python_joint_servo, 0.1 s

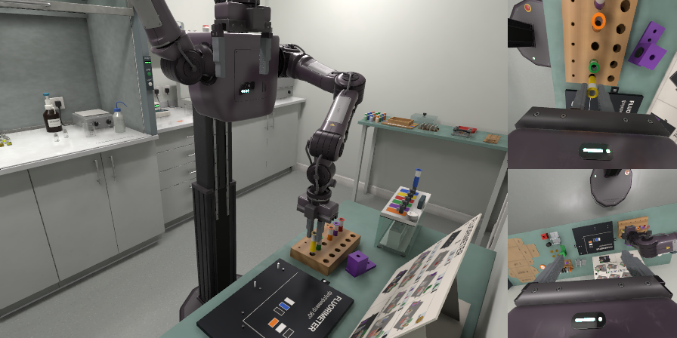R joints -4 147 32 108 -84 60 132, 392 -268 586, 0 0 -100, 0 100 0, 110. L joints 78 0 -111 69 -66 -4 76, 459 -42 105, 0 0 -100, 100 9 0, 20. Torso joints 926. Base. Camera 904 -712 639, -68 63 -38, 68 74 2
right.servo_j([-0.077, 2.565, 0.560, 1.889, -1.465, 1.042, 2.298])
right.gripper.move(0.110)
left.servo_j([1.358, -0.005, -1.937, 1.205, -1.152, -0.075, 1.325])
left.gripper.move(0.020)
torso.move(0.926)
base.move(0.000, 0.000, 0.000)

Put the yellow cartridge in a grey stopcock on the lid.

right.servo_j([-0.078, 2.562, 0.560, 1.893, -1.463, 1.039, 2.302])
left.servo_j([1.437, 0.026, -1.903, 1.293, -1.212, -0.039, 1.375])
left.gripper.move(0.011)
torso.move(0.927)
